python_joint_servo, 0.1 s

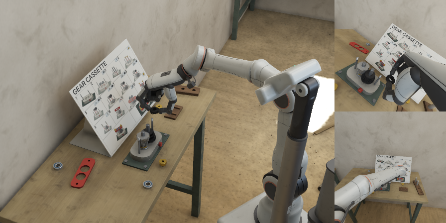R joints -2 0 107 32 57 -79, 592 175 116, 3 20 -98, 72 68 16, 16, tips 24 40 155, 25 92 157, 9 63 91, -14 60 81, -31 59 73. Torso joints 325. Base. Camera -624 947 1246, 65 -44 -62, -57 -82 -1
arm.servo_j([-0.038, -0.001, 1.865, 0.552, 1.002, -1.376])
arm.gripper.move(0.016)
arm.move_thumb(0.024, 0.040, 0.155)
arm.move_index(0.025, 0.092, 0.157)
arm.move_middle(0.009, 0.063, 0.091)
arm.move_ring(-0.014, 0.060, 0.081)
arm.move_little(-0.031, 0.059, 0.073)
torso.move(0.325)
base.move(0.000, 0.000, 0.000)

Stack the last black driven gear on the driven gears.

arm.servo_j([-0.126, -0.077, 1.903, 0.511, 0.967, -1.249])
arm.gripper.move(0.001)
arm.move_thumb(0.025, 0.053, 0.150)
arm.move_index(0.027, 0.079, 0.151)
arm.move_middle(0.009, 0.063, 0.092)
arm.move_ring(-0.015, 0.060, 0.082)
arm.move_little(-0.030, 0.059, 0.074)
